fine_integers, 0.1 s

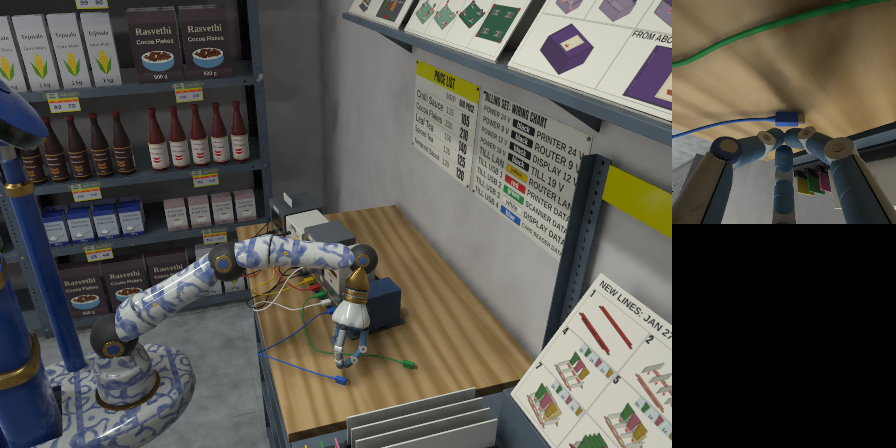R 544 -287 902, -37 -30 -88, 21 -95 23, 4, tips 0 -8 146, 7 5 146, -12 7 147. Base. Camera 115 -1173 1790, 38 80 -46, 90 -43 -2
54351,-28723,90180,27991,2277,-5797,414,0,-802,14620,707,457,14593,-1191,690,14655,0,0,0

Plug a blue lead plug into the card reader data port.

54362,-28723,88753,27992,2279,-5801,343,0,-779,14636,685,446,14677,-1194,705,14697,16,-16,5
